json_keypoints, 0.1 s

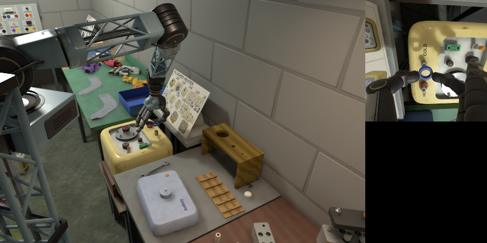R 742 -212 97, -4 4 -100, -65 76 6, 27, tips 0 -27 158, 30 106 171, 0 23 160, -30 94 176. Camera -456 -644 878, 83 19 -52, 23 -97 0
{"arm": {"points": [746.3, -217.0, 216.8, 756.8, -230.0, 95.7, 726.6, -194.5, 98.3], "thumb": [0.0, -26.9, 158.0], "index": [30.3, 106.3, 171.4], "middle": [0.0, 23.1, 159.8], "ring": [-30.3, 94.4, 176.4]}}

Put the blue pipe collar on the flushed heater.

{"arm": {"points": [746.5, -216.3, 212.1, 752.3, -223.4, 91.4, 731.8, -199.2, 93.2], "thumb": [0.0, -22.6, 156.4], "index": [30.3, 108.3, 170.4], "middle": [0.0, 16.8, 157.3], "ring": [-30.3, 94.5, 176.3]}}
